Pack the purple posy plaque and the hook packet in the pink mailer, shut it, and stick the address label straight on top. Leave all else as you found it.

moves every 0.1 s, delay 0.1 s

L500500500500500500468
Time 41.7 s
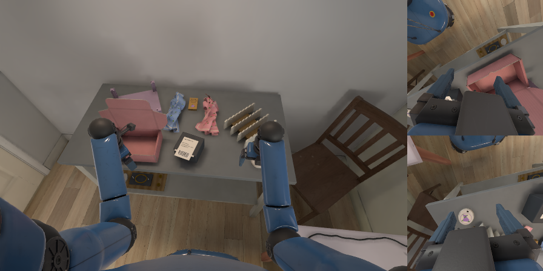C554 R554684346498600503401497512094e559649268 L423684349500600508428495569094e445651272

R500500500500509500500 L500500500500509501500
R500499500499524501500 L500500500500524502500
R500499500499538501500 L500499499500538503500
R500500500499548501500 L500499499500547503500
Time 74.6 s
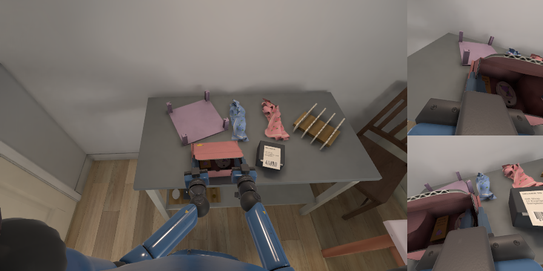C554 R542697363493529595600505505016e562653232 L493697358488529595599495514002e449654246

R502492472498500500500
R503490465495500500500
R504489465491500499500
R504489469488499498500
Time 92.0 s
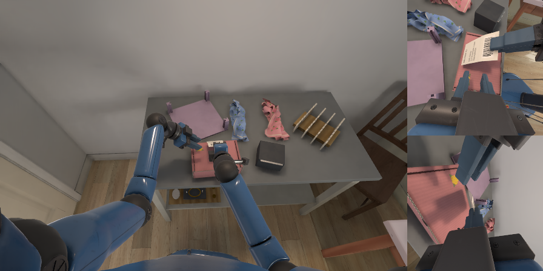C554 R517682368491558581494418557000e556653248 L498688372566574508512500401029e454645288

R501513496501500500500 L507502500
R501520491 L513504501
R501525486500500501500 L519506502
R501525486 L526508502
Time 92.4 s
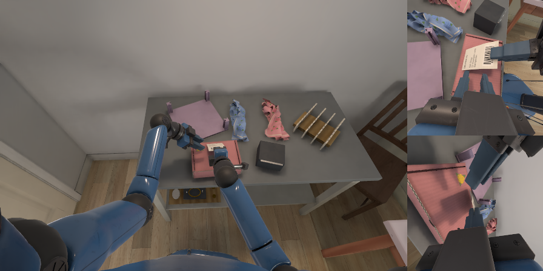C554 R517690365491557581494418557000e558654245 L503689373566574508512500401029e456645289

R502524488 L531511502500501500500
R501522491 L532514502
R500519493 L529516502
R500512496 L518516501
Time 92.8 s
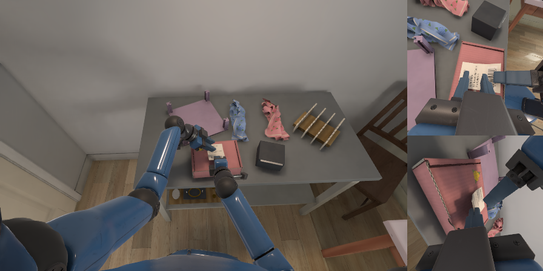C554 R518700361491557581494418557000e559654242 L517696374567574507511500401029e461643292

R500507498 L507514500
R500503499 L502513500
L500513500
L500509500
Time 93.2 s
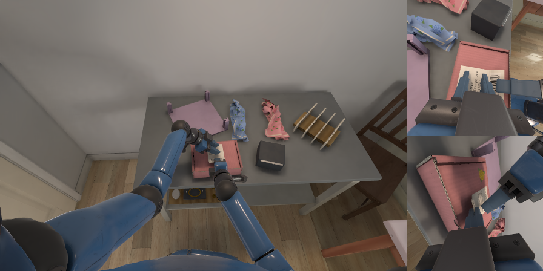C554 R518702360491557582494418557000e559654242 L519702374567574507511500401029e463642294

R500500500500500500512 L500505500
hold
hold
hold
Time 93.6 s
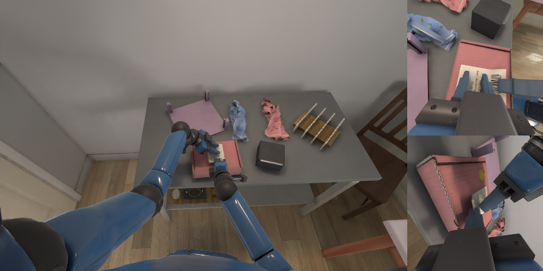C554 R518702361491557582494418557001e559654243 L519702375567574507511500401029e463642295

hold
hold
L500504500501500501500
L500504499504500501500
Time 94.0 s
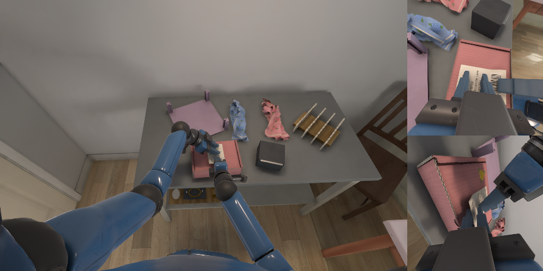C554 R518702360491557582494418557012e559654243 L519702375567574508511501401029e463642295

L500504499507500501500
L500503499506500501500
hold
R500500500
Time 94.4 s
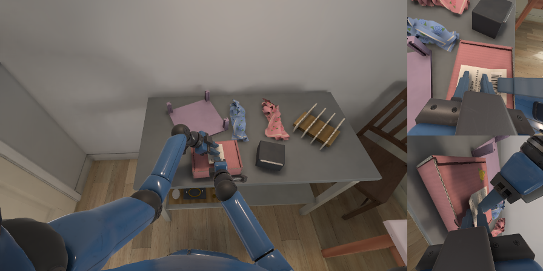C554 R518702360491557582494418557012e559654243 L519702375566574513511508401029e462644291

hold
R500500499
R501498491
R504496481500500500538 L500503500
